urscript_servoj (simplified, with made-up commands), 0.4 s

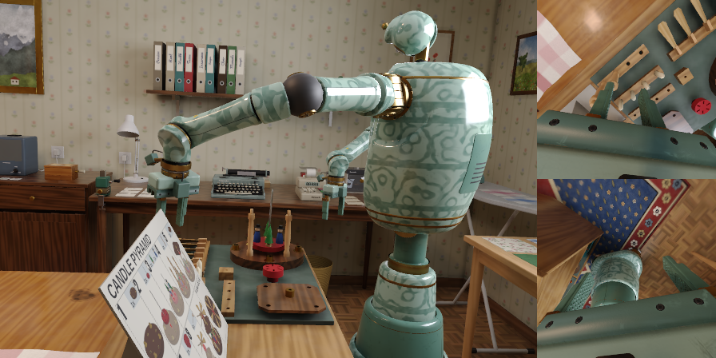R joints 75 36 -114 101 -132 71 -126, 370 -173 86, 0 1 -100, 0 -100 -1, 110. L joints 77 87 -99 65 127 -70 -19, 329 680 207, 17 -4 -98, -19 -98 1, 40. Torso joints 454. Base. Camera -485 1351 483, 61 -78 -15, -78 -62 5
right: servoj([1.3130, 0.6257, -1.9870, 1.7551, -2.3026, 1.2367, -2.1953])
right: rq_move(0)
left: servoj([1.3416, 1.5237, -1.7342, 1.1356, 2.2122, -1.2292, -0.3256])
left: rq_move(163)
set_torso([0.454])
set_base([0.000, 0.000, 0.0000])

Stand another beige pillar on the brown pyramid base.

left: servoj([1.3020, 1.4595, -1.7521, 0.9744, 2.2957, -1.2085, -0.4547])
